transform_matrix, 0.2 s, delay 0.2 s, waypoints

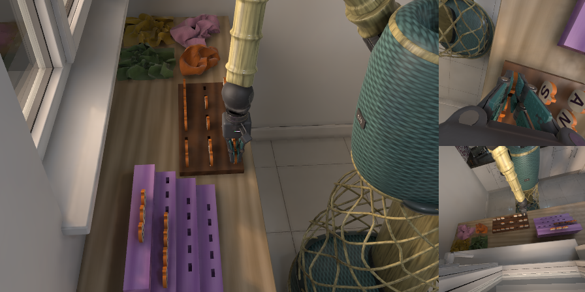R 521 -98 56, 0 -1 -100, 100 -2 0, 7. Camera 669 877 1026, -7 -72 -69, -100 9 1
matrix: 0.020 1.000 -0.003 0.521 1.000 -0.020 -0.010 -0.098 -0.010 -0.003 -1.000 0.056; gripper: 0.007

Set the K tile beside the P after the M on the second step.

matrix: 0.020 1.000 -0.005 0.554 1.000 -0.020 -0.003 -0.061 -0.003 -0.005 -1.000 0.096; gripper: 0.000
